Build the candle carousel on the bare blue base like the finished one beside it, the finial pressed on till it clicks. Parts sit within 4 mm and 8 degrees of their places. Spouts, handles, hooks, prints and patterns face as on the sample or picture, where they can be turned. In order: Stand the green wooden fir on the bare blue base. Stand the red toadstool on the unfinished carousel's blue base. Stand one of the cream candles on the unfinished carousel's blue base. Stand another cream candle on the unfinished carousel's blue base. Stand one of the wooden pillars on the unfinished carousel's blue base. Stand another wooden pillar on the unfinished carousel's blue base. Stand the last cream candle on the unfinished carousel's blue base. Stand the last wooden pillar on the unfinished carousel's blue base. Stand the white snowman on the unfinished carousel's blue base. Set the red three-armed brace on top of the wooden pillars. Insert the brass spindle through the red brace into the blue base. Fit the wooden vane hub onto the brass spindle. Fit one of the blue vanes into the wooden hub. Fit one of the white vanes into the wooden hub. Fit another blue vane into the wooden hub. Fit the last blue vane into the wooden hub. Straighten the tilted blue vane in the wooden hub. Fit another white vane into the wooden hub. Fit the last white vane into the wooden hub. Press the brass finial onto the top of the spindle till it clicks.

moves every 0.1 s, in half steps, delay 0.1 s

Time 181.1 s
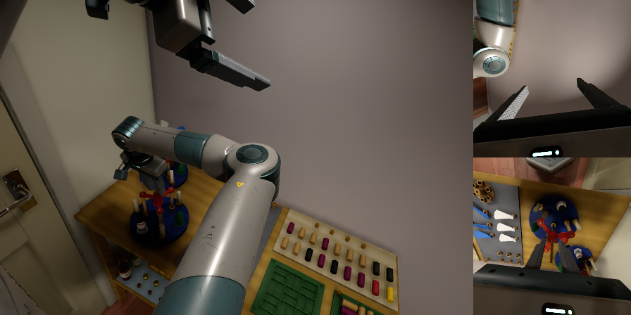C540 R455663393511597521410501544035e519583335 L513531355569544558476439575128e411510378

R500398497
R502382493
R510384487
R527418473498500501500
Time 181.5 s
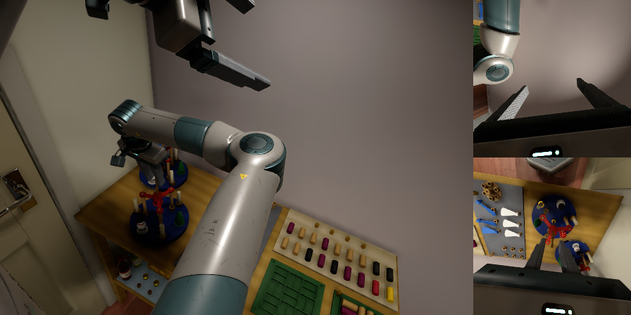C540 R455650392511597521410500544035e519575334 L513531355569544558476439575128e411510378

R544458456497500503500
R565508440493500503500
R579544429491500505500
R587568420488500504500
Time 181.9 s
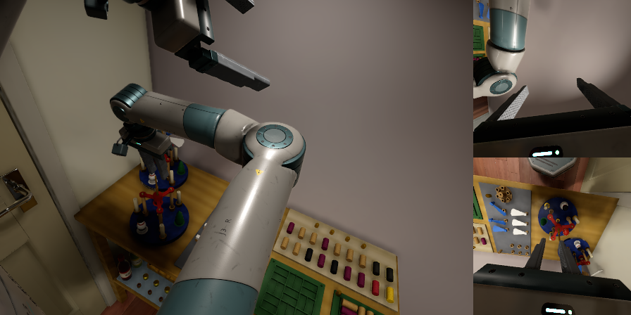C540 R460641387510597520410500544035e526569330 L512531354569544558476439575128e411510378

R589580416489500506500
R590582414488500504500
R591584412488500504500
R589584413487500506500
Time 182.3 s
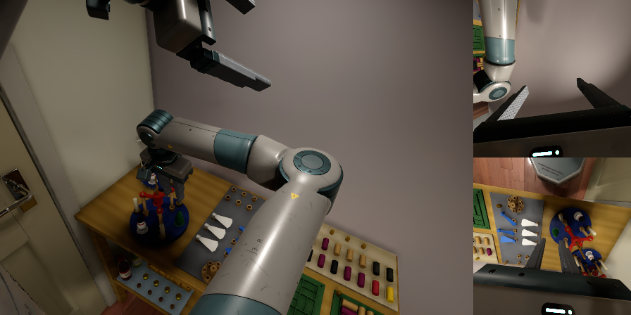C540 R474652375507599515410500544035e542576323 L513531354569544558476439575128e411510378

R590586414488500507500
R590586414488500507500
R590586414488500504500
R589584416488500504500
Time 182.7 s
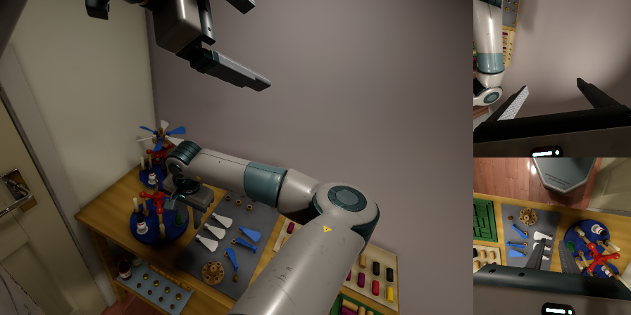C540 R488666362504600508410500544035e557585312 L513531354569544558476439575128e411510378

R587586417488500504500
R575584427491500505500
R559584442493500503500
R538572461
